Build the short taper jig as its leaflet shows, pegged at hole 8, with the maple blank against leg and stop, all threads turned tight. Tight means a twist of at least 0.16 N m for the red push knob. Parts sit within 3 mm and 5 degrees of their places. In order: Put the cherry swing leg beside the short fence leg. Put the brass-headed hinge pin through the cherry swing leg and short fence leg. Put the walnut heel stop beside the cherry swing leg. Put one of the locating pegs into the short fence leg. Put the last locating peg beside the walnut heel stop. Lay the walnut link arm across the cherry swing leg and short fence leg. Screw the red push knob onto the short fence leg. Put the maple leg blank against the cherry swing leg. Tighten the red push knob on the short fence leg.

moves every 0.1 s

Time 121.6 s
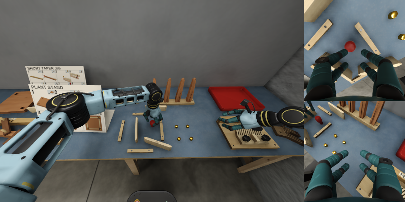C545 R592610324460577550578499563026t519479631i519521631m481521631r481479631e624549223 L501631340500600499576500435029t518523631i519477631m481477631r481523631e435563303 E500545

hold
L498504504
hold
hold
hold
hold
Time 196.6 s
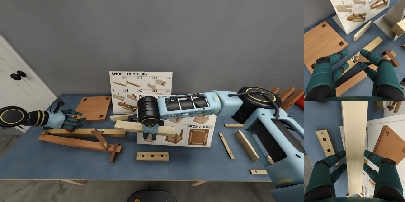C545 R499613315504596527515473595035t519475630i519526631m481526630r481475631e572556299 L407610328542577548575500434026t519521631i519479631m481479631r481521631e370550227 E500545

B488545499
B486551499
B485555499
B484558500
B483561500
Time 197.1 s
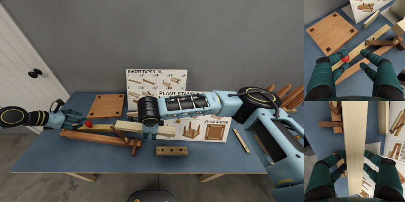C545 R499613315505596527515473595035t519475630i519526631m481526630r481475631e573556299 L407610328542577548575500434026t519521631i519479631m481479631r481521631e371550227 E500545

B483562500
B483560499
B484558499
B485556500
B486552500
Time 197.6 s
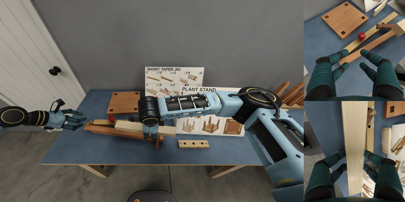C545 R499613315505596527515473595035t519475630i519526631m481526630r481475631e574557300 L408610328542577548575500434026t519521631i519479631m481479631r481521631e371550228 E500545

Rr500526490 B487546500
B489540499
B491534500
B493526500
B495517500
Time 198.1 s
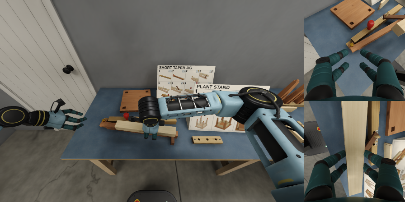C545 R500613315505596527515473595035t519475630i519526631m481526630r481475631e575557300 L408610328543576548575500434026t519521631i519479631m481479631r481521631e372550228 E500545

B497509500
hold
hold
hold
hold
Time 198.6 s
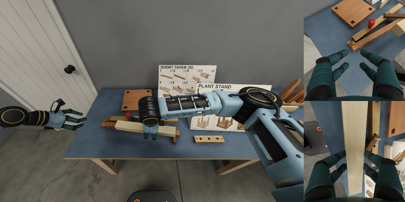C545 R499613315505596527515473595035t519475630i519526631m481526630r481475631e573557299 L408610328542577548575500434026t519521631i519479631m481479631r481521631e371550228 E500545

hold
hold
hold
hold
R502513499
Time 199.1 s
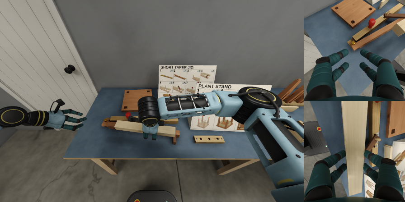C545 R499613315505596527515473595035t519475630i519526631m481526630r481475631e573557300 L408610328542577548575500434026t519521631i519479631m481479631r481521631e371550227 E500545

R502528499
R503545498
R504553498
R504553498500499501500
R503547498e498519497
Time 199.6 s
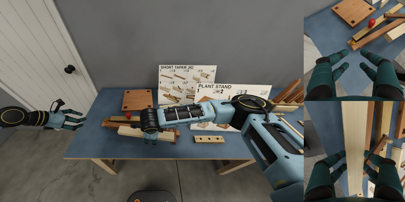C545 R500629315505596527515473595035t519475630i519526631m481526630r481475631e573564299 L408610328542577548575500434026t519521631i519479631m481479631r481521631e371550227 E500545

R502532498e498512498
hold
hold
R501501498
hold
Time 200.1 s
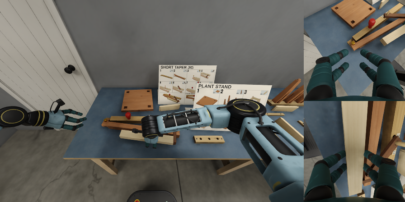C545 R500637315504596527515473595035t519475630i519526631m481526630r481475631e573567298 L408610328542577548575500434026t519521631i519479631m481479631r481521631e371550227 E500545

hold
R501500499499500502500
R501502499498500504500
R501509498
R502517498498499503500
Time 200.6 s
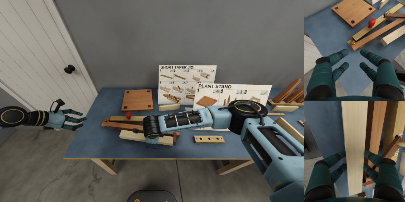C545 R500639315501597525516475596035t519475630i519526631m481526630r481475631e574568298 L408610328542577548575500434026t519521631i519479631m481479631r481521631e371550227 E500545

R502523499
R501525499
R501520499500500500500
R501515499t500512497i500480494m500481495r500520493
R501509499t500504499i500493498m500494498r500507498
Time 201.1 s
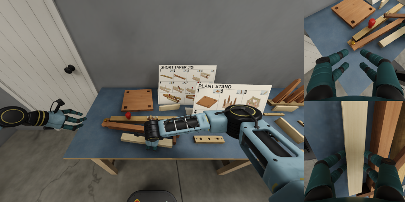C545 R500647315501597524515476596036t519475630i519527631m481526631r481474631e573572297 L408610328542577548575500434026t519521631i519479631m481479631r481521631e371550227 E500545

Rt500499500i500501500m500501500r500499500
Rt500497500i500503500m500503500r500497500
Rt500495500i500505500m500505500r500495500
Rt500491500i500507500m500508500r500491500
Rt500494500m500506500r500491500
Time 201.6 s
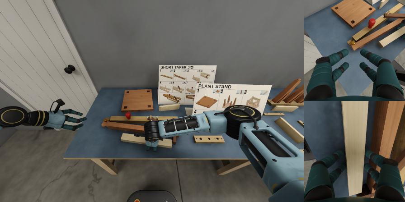C545 R500648315501597524515476596050t519467630i519533631m481533631r481470630e573573297 L408610328542577548575500434026t519521631i519479631m481479631r481521631e371550228 E500545

Ri500503500m500503500r500490500
Rt500498501r500491501
Rt500499501r500491501
hold
Rr500492501
Rr500492501
hold
Rr500491501
R500501498501500500500
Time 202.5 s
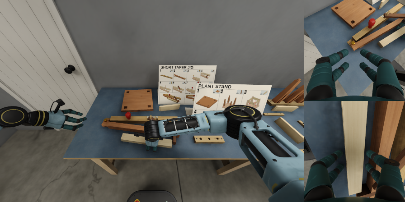C545 R500648315501597524515476596054t519465631i519535631m481535631r481466631e573573297 L408610328542577548575500434026t519521631i519479631m481479631r481521631e371550228 E500545

R496500498506501499500
R491498498512501498500
R485497497518501497500
R482496498521501496500e468501504
R480496498522501496500
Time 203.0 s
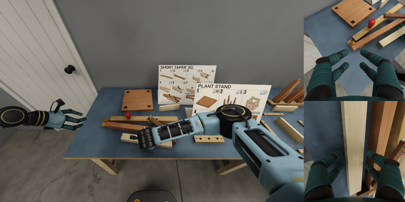C545 R496646315506591540514460590054t519465631i519535631m481535631r481464631e567573298 L408610328542577548575500434026t519521631i519479631m481479631r481521631e371550228 E500545

R481495499522501497500
R486496502518501498500
R492497505513501499500r500494501
R498499509r500495501
R503500512504500500500
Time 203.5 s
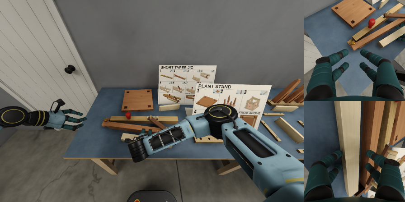C545 R492645317509582556513443581054t519465631i519535631m481535631r481461632e558574299 L408610328542577548575500434026t519521631i519479631m481479631r481521631e371550228 E500545

R506501514r500498500
R508501514
R507501511r500499500
Rr500499500
Rt500501499r500500501
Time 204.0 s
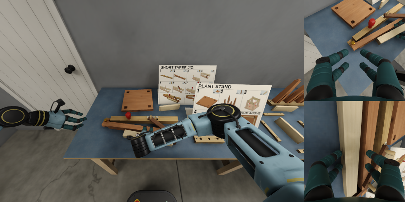C545 R494645321509582557513443581054t519464631i519535631m481535631r481462631e560573299 L408610328542577548575500434026t519521631i519479631m481479631r481521631e371550228 E500545

Rr500501500
hold
Rr500501500
Rr500501500
Rt500500501r500501500
Rr500502500
R502500501
R502500503
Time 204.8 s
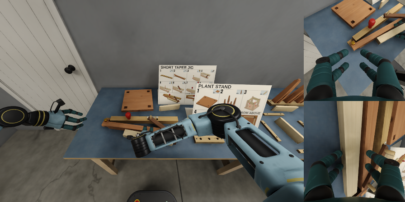C545 R494645321509582557513442581054t519465631i519535631m481535631r481464631e560573299 L408610328542577548575500434026t519521631i519479631m481479631r481521631e371550228 E500545

R502500505r500502500
R502500506
R502500505r500502500
R502499504
hold
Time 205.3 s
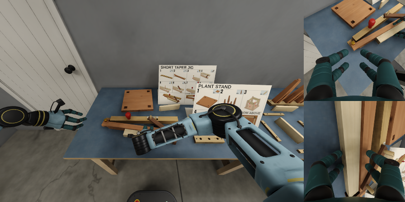C545 R494645323509582557513442581054t519465631i519535631m481535631r481465631e561573299 L408610328542577548575500434026t519521631i519479631m481479631r481521631e371550228 E500545

hold
Rt500500499
hold
Rr500501499
Rt500501500
R501499498
R500493494r500502500e498494502
R499484488
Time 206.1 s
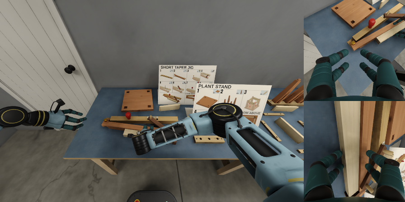C545 R494644323509582557513442581054t519465631i519535631m481535631r481465631e561573299 L408610328542577548575500434026t519521631i519479631m481479631r481521631e371550228 E500545

R498469483r500501500
R497455479r500499500
R498443477e500477505
R498438476e498475505
R498442478e495476504
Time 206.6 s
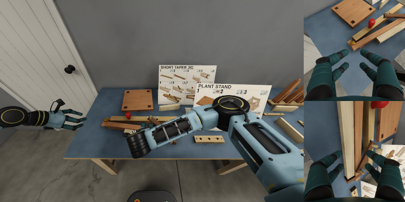C545 R493625315508582557513442581054t519465631i519535631m481535631r481465631e561565300 L408610328542577548575500434026t519521631i519479631m481479631r481521631e371550228 E500545

R499451482
R499467488
R500482493
hold
hold
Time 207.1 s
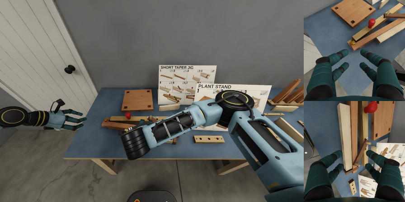C545 R492615311509582557513442581054t519465631i519535631m481535631r481465631e560561301 L408610328542577548575500434026t519521631i519479631m481479631r481521631e371550228 E500545

hold
hold
R502510508 L516502506496494503500t500502500i500498500m500498500r500502500
R503520517 L532505513492487505500
R505529525 L551508522487478508500
R506533529 L562510528483470510500
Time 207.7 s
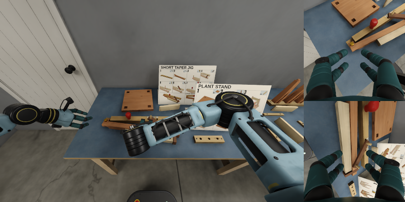C545 R493620316509582557513442581054t519465631i519535631m481535631r481465631e562562301 L415612331534582546581498442029t519523631i519477631m481477631r481523631e371552235 E500545

R506536530 L565509532480464511500
R506536530 L565508533479460510500
R505533528500499500500e502509498 L564507533478459508500e546521606
R505530524 L564508532477460506500e560517600
R504523516 L566509532476461503500e571511591
